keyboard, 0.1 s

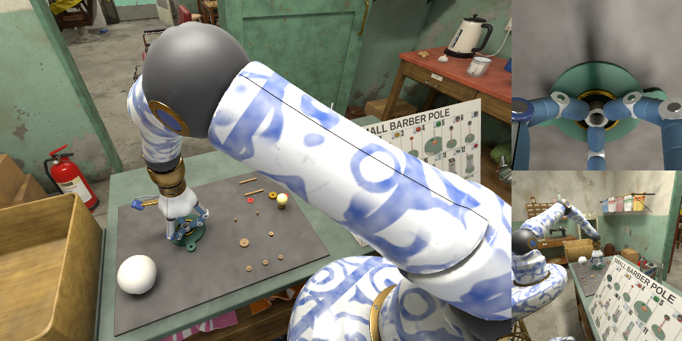R -194 568 413, 0 100 0, 31 0 95, 17, tips 0 -17 132, 14 8 132, -15 8 132. Base. Camera 589, -1 66 75, 100 1 0

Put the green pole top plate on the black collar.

> d2 r13 w1 e1 x15
